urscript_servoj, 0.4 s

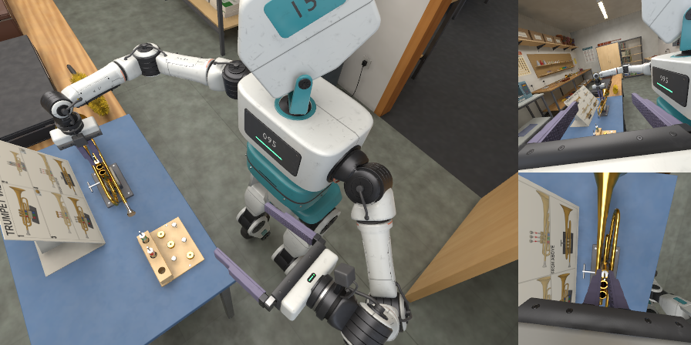R joints 83 65 -82 73 -93 90 -73, 500 -491 135, 0 0 -100, -99 15 0, 15. L joints 30 45 13 120 -54 81 -31, 358 157 450, 10 -99 -13, -99 -9 -6, 128. Torso joints 385. Base. Camera 508 325 995, -40 -39 -83, -74 67 4
servoj([1.4432, 1.1319, -1.4329, 1.2746, -1.6291, 1.5725, -1.2822]) # right
rq_move(226) # right
servoj([0.5318, 0.7869, 0.2260, 2.1000, -0.9360, 1.4192, -0.5382]) # left
rq_move(0) # left
set_torso([0.385])
set_base([0.000, 0.000, 0.0000])

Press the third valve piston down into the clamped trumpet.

servoj([1.4743, 1.1329, -1.4191, 1.2773, -1.6285, 1.6157, -1.2820]) # right
servoj([0.5301, 0.7866, 0.2268, 2.1006, -0.9362, 1.4193, -0.5390]) # left
set_base([0.000, 0.000, -0.0004])
